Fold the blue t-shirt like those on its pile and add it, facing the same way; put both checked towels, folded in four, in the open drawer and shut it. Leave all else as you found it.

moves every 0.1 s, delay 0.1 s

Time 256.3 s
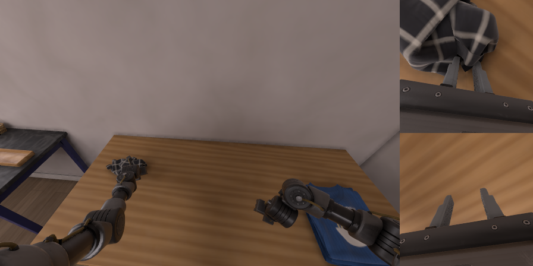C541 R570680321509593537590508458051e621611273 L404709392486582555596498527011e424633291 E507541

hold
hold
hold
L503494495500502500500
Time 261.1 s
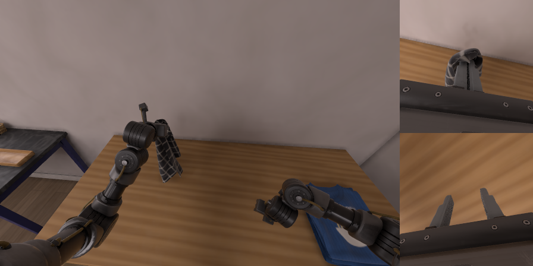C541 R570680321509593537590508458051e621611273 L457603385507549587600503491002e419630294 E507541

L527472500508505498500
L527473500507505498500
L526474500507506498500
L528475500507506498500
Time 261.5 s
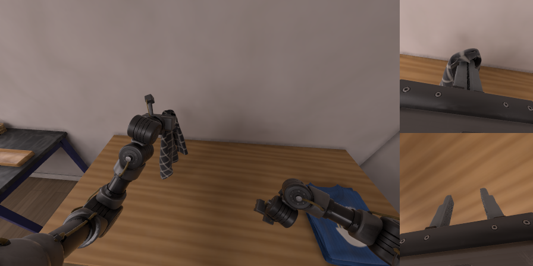C541 R570680321509593537590508458051e621611273 L469592385515539591598501483002e422627299 E507541

L527475500508505499500
L529476499508505498500
L529477499507505498500
L528480498506506498500
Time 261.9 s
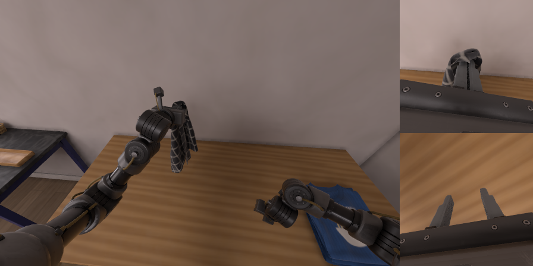C541 R570680321509593537590508458051e621611273 L481581385522528593597501476002e419619307 E507541

L518488498504504499500
hold
hold
hold
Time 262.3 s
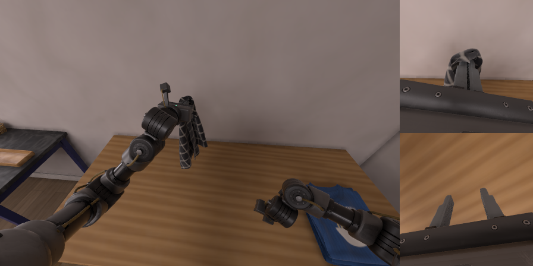C541 R570680321509593537590508458051e621611273 L485578385526525593596501473002e420618309 E507541

L499500500
hold
L502500499
L502500499
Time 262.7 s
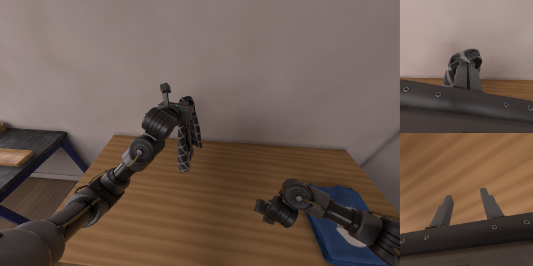C541 R570680321509593537590508458051e621611273 L485578385526525593596501473002e420617309 E507541

hold
hold
hold
hold
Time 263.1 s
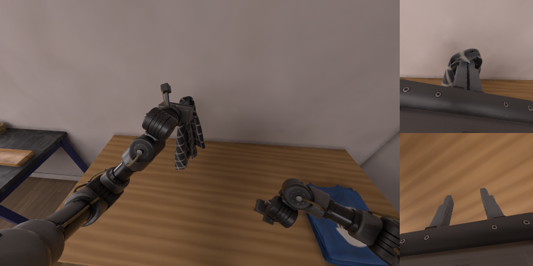C541 R570680321509593537590508458051e621611273 L485578385526525593596501473002e420617309 E507541

hold
hold
hold
hold
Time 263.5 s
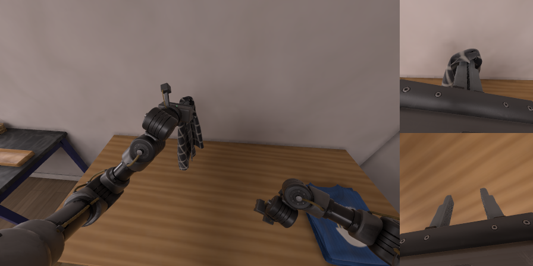C541 R570680321509593537590508458051e621611273 L485578385526525593596501473002e420617309 E507541

hold
hold
hold
hold
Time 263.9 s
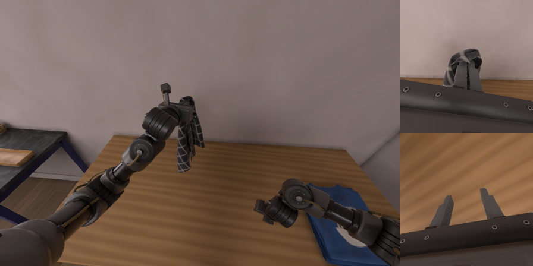C541 R570680321509593537590508458051e621611273 L485578385526525593596501473002e420617309 E507541

hold
hold
hold
hold
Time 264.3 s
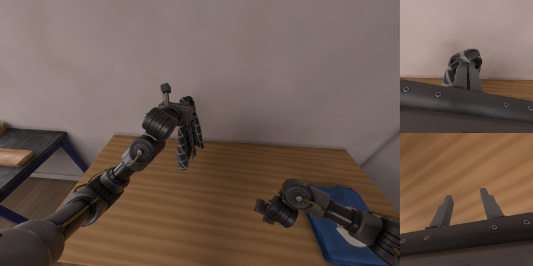C541 R570680321509593537590508458051e621611273 L485578385526525593596501473002e420617309 E507541

hold
hold
hold
hold
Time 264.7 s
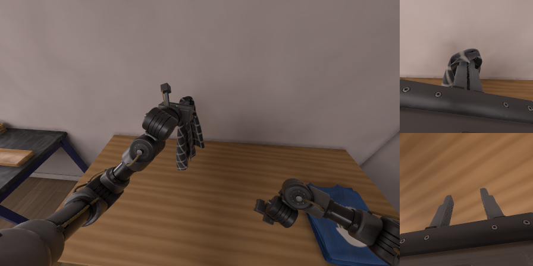C541 R570680321509593537590508458051e621611273 L485578385526525593596501473002e420617309 E507541

hold
hold
hold
hold
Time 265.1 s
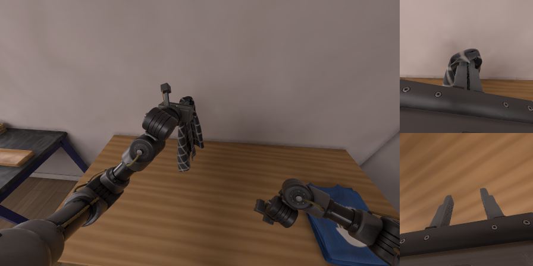C541 R570680321509593537590508458051e621611273 L485578385526525593596501473002e420617309 E507541

hold
hold
hold
hold
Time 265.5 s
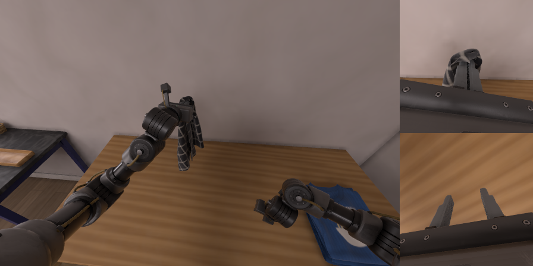C541 R570680321509593537590508458051e621611273 L485578385526525593596501473002e420617309 E507541

hold
hold
hold
hold
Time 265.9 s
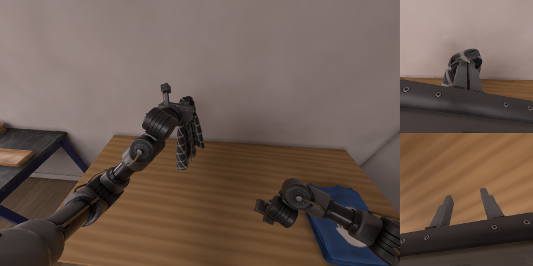C541 R570680321509593537590508458051e621611273 L485578385526525593596501473002e420617309 E507541

hold
hold
hold
hold
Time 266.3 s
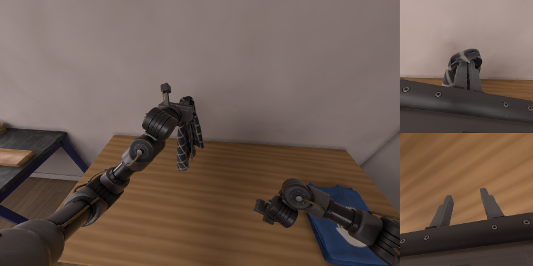C541 R570680321509593537590508458051e621611273 L485578385526525593596501473002e420617309 E507541

hold
hold
hold
hold
hold
